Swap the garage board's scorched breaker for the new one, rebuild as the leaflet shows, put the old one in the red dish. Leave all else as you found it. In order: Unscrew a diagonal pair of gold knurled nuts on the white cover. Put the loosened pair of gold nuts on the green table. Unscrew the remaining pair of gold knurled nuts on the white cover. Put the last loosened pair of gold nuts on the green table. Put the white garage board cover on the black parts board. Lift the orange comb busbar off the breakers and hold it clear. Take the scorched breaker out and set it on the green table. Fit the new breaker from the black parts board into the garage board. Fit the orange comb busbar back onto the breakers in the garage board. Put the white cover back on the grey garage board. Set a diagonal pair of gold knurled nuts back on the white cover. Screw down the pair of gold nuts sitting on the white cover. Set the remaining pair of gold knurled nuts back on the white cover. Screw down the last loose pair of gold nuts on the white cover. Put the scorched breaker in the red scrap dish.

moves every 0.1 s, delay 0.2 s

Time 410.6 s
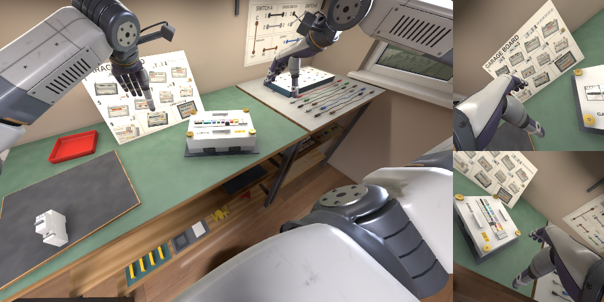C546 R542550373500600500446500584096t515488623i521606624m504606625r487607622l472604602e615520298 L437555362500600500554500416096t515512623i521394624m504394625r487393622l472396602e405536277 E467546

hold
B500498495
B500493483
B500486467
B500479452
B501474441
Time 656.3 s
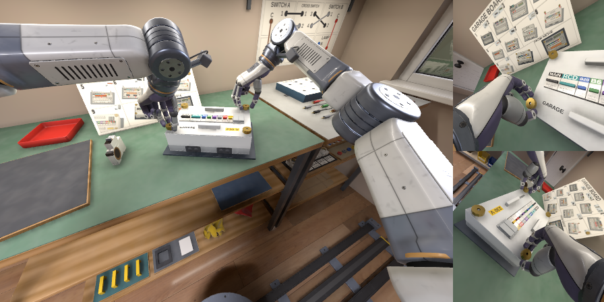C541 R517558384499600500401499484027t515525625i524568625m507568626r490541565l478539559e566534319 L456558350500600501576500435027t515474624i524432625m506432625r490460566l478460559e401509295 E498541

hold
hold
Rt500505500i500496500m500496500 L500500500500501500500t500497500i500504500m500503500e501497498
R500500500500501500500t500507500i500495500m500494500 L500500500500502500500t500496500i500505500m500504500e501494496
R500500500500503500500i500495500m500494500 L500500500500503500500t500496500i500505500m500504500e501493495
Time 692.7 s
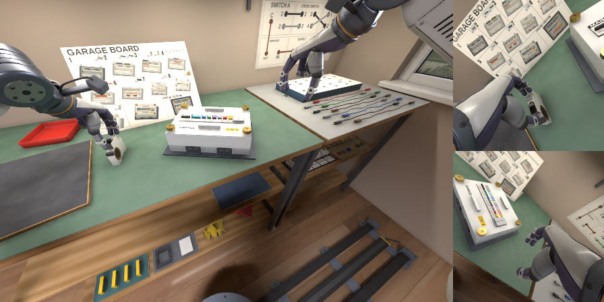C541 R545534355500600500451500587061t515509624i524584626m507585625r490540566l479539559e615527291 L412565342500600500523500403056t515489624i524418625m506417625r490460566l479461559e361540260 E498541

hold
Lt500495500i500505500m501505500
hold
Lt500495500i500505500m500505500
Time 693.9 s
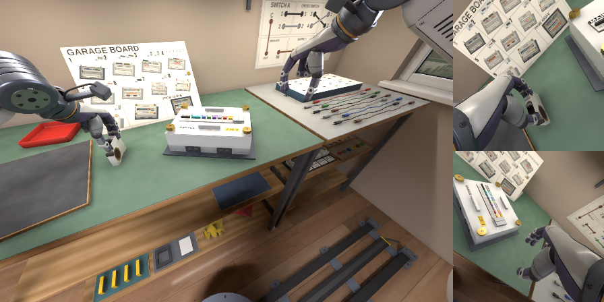C541 R545534355500600500451500587061t515509624i524584626m507585625r490540566l479539559e615527291 L412566342500600500523500403042t515483625i523426625m507426626r490460566l479461559e361540260 E498541

L500493500t501482497i499510499m499509498r500500497
L500485500i499510498l501500498
L499476501r500500497l500500498
L497471501t501482496m500511497r500500497l500500498
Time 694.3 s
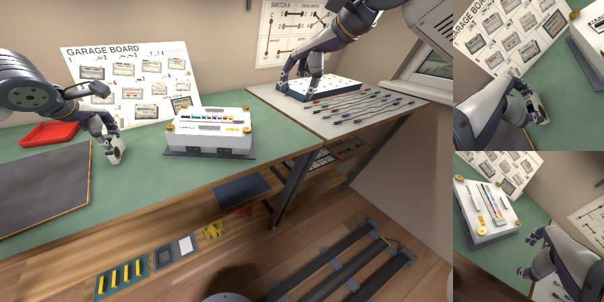C541 R545534355500600500451500587061t515509624i524584626m507585625r490540566l479539559e615527291 L412564342500600500523500403039t515481624i523428625m506426626r491460562l480461556e362539260 E498541

L492474503
L484481506m500510497r499500497l500499498
L472491511499499500500
L461497516
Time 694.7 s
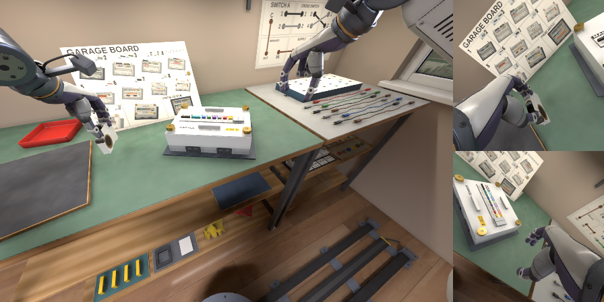C541 R545534355500600500451500587061t515509624i524584626m507585625r490540566l479539559e615527291 L408554343500600500523500403039t515481625i524427625m506427625r490460559l479460554e362537261 E498541

L454500519500499501500r500499498l500499498e497503493
L450501519e498501494
L448500520501499500500
L448500520r500498499
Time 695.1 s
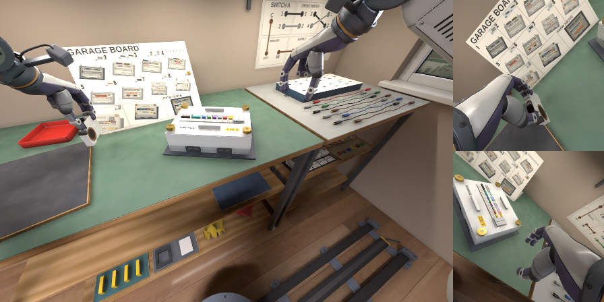C541 R545534355500600500451500587061t515509624i524584626m507585625r490540566l479539559e615527291 L391553351500600499524499403040t515481624i524427625m506427625r490459557l478459551e362538259 E498541

L449501521
L449501521500499501500
L448500520
L449500520
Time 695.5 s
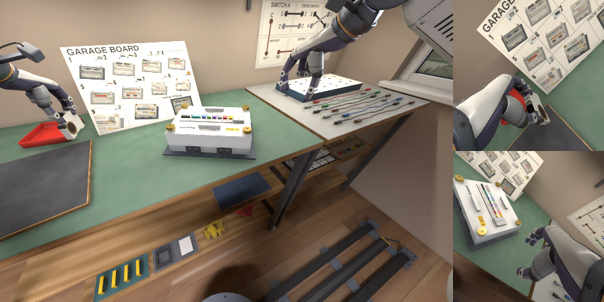C541 R545534355500600500451500587061t515509624i524584626m507585625r490540566l479539559e615527291 L369553359500600499525499403040t515481624i524427625m506427625r490457556l478459551e362538261 E498541

L449501520501499501500e508493518
L451501521
L457500518
L465500515500499500500
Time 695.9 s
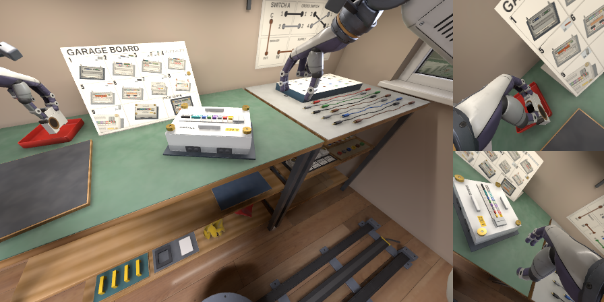C541 R545534355500600500451500587061t515509624i524584626m507585625r490540566l479539559e615527291 L350554367500600500526499404040t515481624i524427625m506427625r490457556l478459551e364537267 E498541

L475499511
L484499508
L492499504
hold
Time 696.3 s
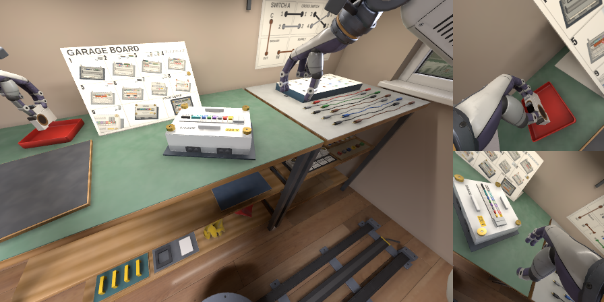C541 R545535355500600500451500587061t515509624i524584626m507585625r490540566l479539559e615527291 L336554372501600500527499404040t515481624i524427625m506427625r490457556l478459551e372534279 E498541

hold
hold
hold
L501507500
L501514499
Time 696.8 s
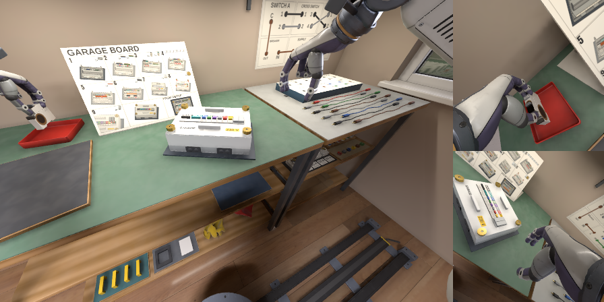C541 R545535355500600500451500587061t515509624i524584626m507585625r490540566l479539559e615527291 L335554373500600500527500404040t515481624i524427625m506427625r490457556l478459551e372534279 E498541

L500519499
L499519499
L500515500
L500511500
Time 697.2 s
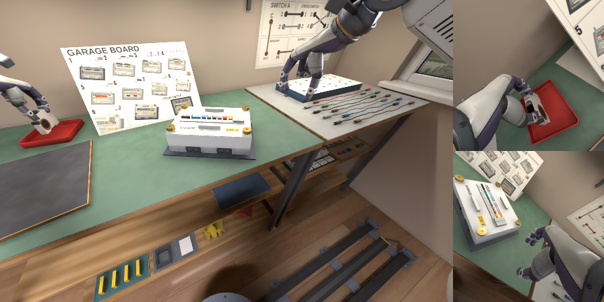C541 R545535355500600500451500587061t515509624i524584626m507585625r490540566l479539559e615527291 L336560373500600500527500404040t515481624i524427625m506427625r490457556l478459551e370537277 E498541

L501509500t500481496l500499500
L500508500
L500505500
hold
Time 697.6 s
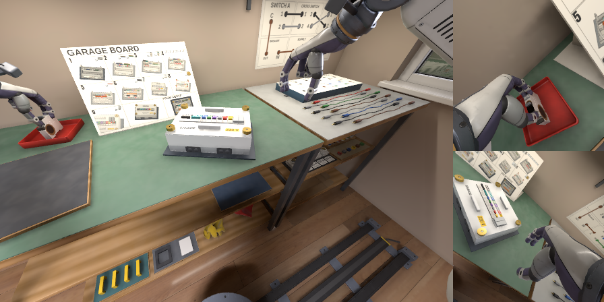C541 R545535355500600500451500587061t515509624i524584626m507585625r490540566l479539559e615527291 L336565373500600500527500404040t515481624i524427625m506427625r490457556l478458551e368539276 E498541

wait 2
Lt500490499i499505500m500505499
Lt501500500i500500501m500501500
Lt500502500i500498500m500498500
Lt500504500i500496500m500496500
Lt500509499i500489499m500489499r500501502l500501501
Lt500511500i500488500m500485500r500503503l501502505
Lt500508500i500488500r500502506l500502503
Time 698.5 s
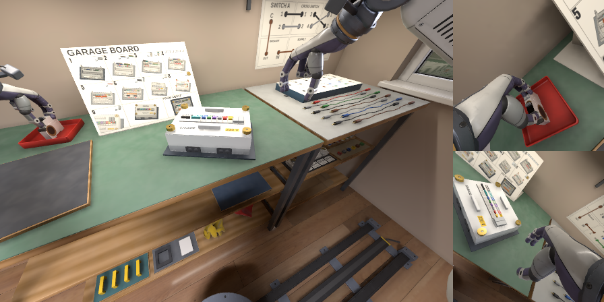C541 R545535355500600500451500587061t515509624i524584626m507585625r490540566l479539559e615527291 L336566373500600500527500404046t515485625i524424626m506424625r490457556l478458551e368540275 E498541

Lt500503500i500496500m500494500r500501504l501502506
Lm501498500r500500503
Lr500500502l501501504
Li500501500m500501500r500500502
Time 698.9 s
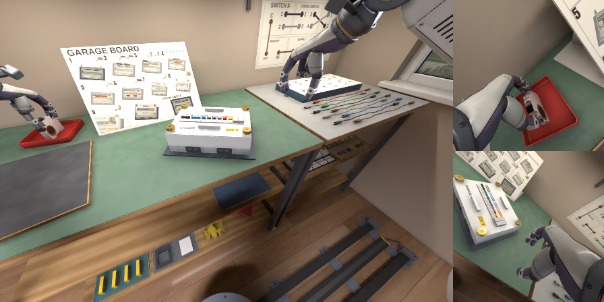C541 R545535355500600500451500587061t515509624i524584626m507585625r490540566l479539559e615527291 L336566373500600500527500404067t515494624i524412626m506412625r490460561l478460555e368540276 E498541

Lm500502500r500500502
L500495500r500500502l500500501
L500488500r500500502
L500478500r500500502
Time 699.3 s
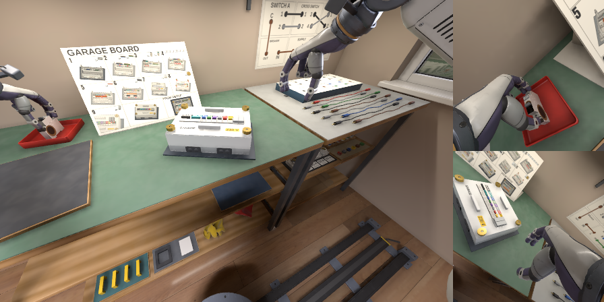C541 R545535355500600500451500587061t515509624i524584626m507585625r490540566l479539559e615527291 L336566373500600500527500404066t515493624i524413625m506412625r490460564l479461559e368540275 E498541

L501470499e509483506
L503467497
L506469492
L512474485
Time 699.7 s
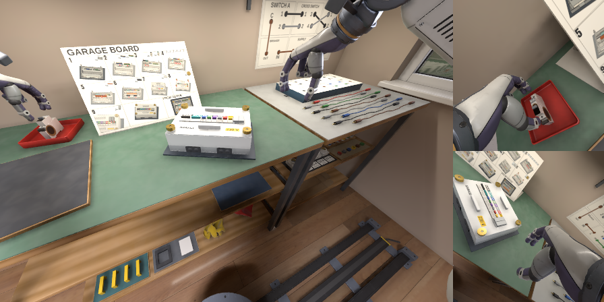C541 R545534355500600500451500587061t515509624i524584626m507585625r490540566l479539559e615527291 L336554372500600500527500404065t515493624i524413625m506413625r490460566l479461560e371534278 E498541

L518478475
L523480468
L526481465
L526483467
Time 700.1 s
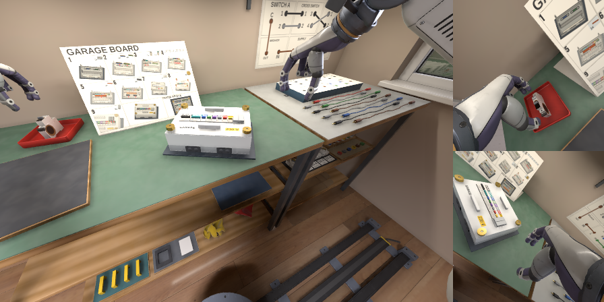C541 R545534355500600500451500587061t515509624i524584626m507585625r490540566l479539559e615527291 L343544363500600500527500404065t515493624i524413625m506413625r490460566l479461560e366533269 E498541

L523485472
L517488478
L511492485
L507496491
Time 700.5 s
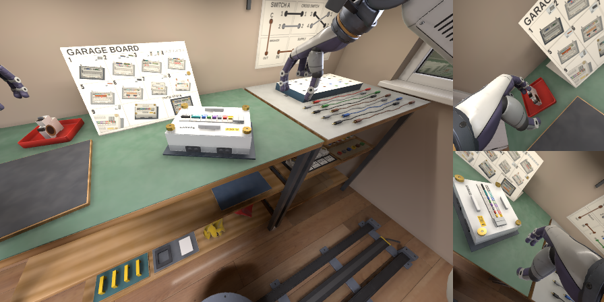C541 R545534355500600500451500587061t515509624i524584626m507585625r490540566l479539559e615527291 L352538351500600500528500404065t515493624i524413625m506413625r490460566l479461560e362535259 E498541

hold
hold
hold
hold
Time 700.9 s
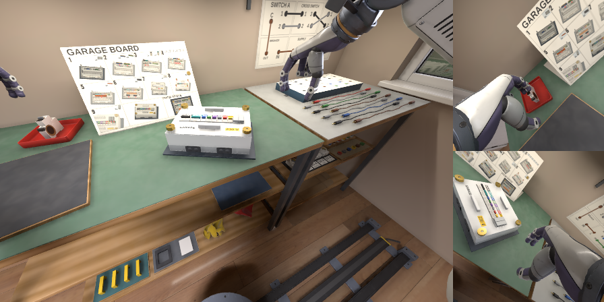C541 R545534355500600500451500587061t515509624i524584626m507585625r490540566l479539559e615527291 L354537348500600500527500404065t515493624i524413625m506413625r490460566l479461560e362535258 E498541

hold
hold
hold
hold
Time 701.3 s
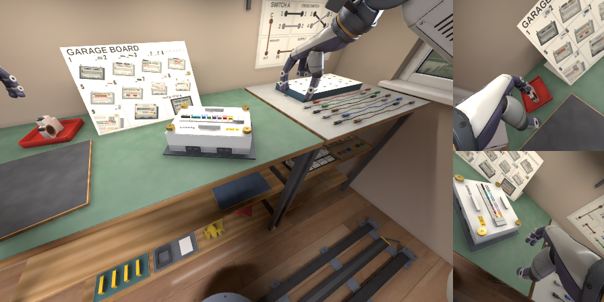C541 R545534355500600500451500587061t515509624i524584626m507585625r490540566l479539559e615527291 L354537349500600500527500404065t515493624i524413625m506413625r490460566l479461560e362535258 E498541

hold
hold
hold
hold
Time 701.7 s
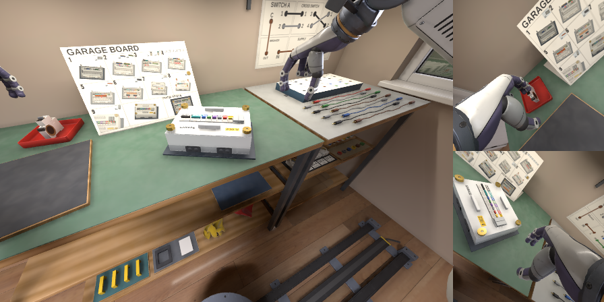C541 R545534355500600500451500587061t515509624i524584626m507585625r490540566l479539559e615527291 L354537349500600500527500404065t515493624i524413625m506413625r490460566l479461560e362535258 E498541

done
